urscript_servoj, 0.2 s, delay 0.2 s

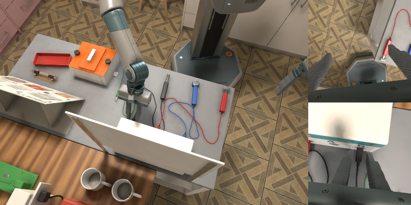R joints -49 117 27 97 -97 47 -123, 645 -583 59, 38 -16 -91, -40 -92 0, 30. L joints 120 4 -104 55 -59 98 -130, 689 3 331, 0 0 -100, 0 -100 0, 128. Torso joints 591. Base. Camera 999 -512 995, -42 3 -91, 9 100 -1
servoj([-0.8555, 2.0376, 0.4670, 1.6946, -1.6981, 0.8283, -2.1478]) # right
rq_move(195) # right
servoj([2.0861, 0.0729, -1.8167, 0.9664, -1.0375, 1.7034, -2.2760]) # left
rq_move(0) # left
set_torso([0.591])
set_base([0.000, 0.000, 0.0000])

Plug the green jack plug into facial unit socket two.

servoj([-0.5509, 1.8163, 0.3653, 1.8548, -1.7629, 1.0213, -2.2601]) # right
servoj([2.0865, 0.0717, -1.8167, 0.9656, -1.0374, 1.7039, -2.2757]) # left
set_base([0.000, 0.000, 0.0001])
